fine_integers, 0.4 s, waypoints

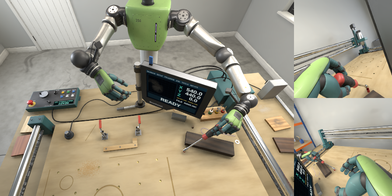R 652 2 387, -29 69 -66, 91 42 4, 41, tips 15 19 125, 21 75 125, 4 74 126, -12 75 122, -27 76 110. L 702 429 221, 40 -56 -73, -74 28 -62, 24, tips 16 -26 124, 23 -64 125, 6 -65 126, -10 -43 56, -22 -42 51. Camera 1066 165 884, -60 -10 -79, -16 99 -1
65233,163,38734,-12624,-20123,-6215,4059,1499,1894,12456,2085,7470,12519,381,7436,12552,-1243,7499,12185,-2717,7639,10958,70154,42888,22056,-14635,24641,-11336,2361,1567,-2592,12403,2310,-6441,12527,615,-6464,12565,-1032,-4311,5588,-2219,-4205,5056

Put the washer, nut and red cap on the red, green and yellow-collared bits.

65226,172,38737,-12625,-20125,-6213,4061,1506,1903,12458,2082,7476,12517,385,7491,12544,-1240,7508,12183,-2714,7657,10957,69627,46395,22000,-15349,23940,-11227,850,1655,-4190,11999,2211,-5703,12322,595,-5726,12300,-1066,-4255,5573,-2181,-4206,5045
